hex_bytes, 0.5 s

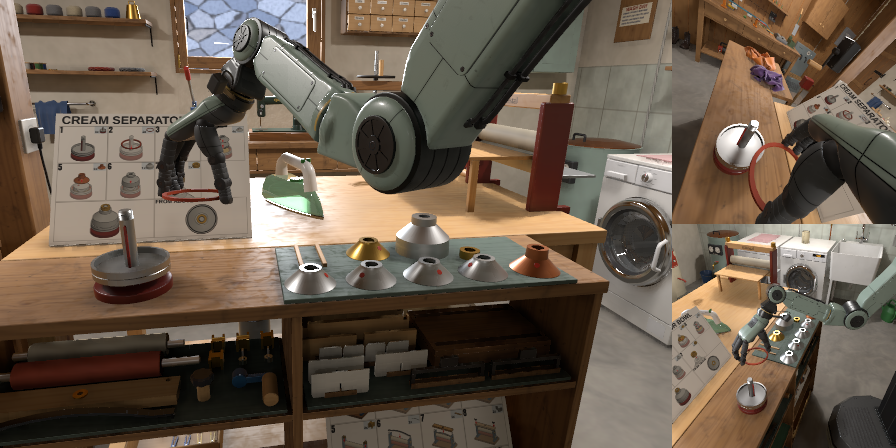R -238 178 759, -2 100 -4, -92 0 40, 105, tips 21 -6 149, 31 119 151, 3 117 150, -16 126 145. Camera 1199, 0 30 95, 100 -2 0

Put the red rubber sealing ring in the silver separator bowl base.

BE1B188F37727C6BC3377800800800800800800800800800800800800
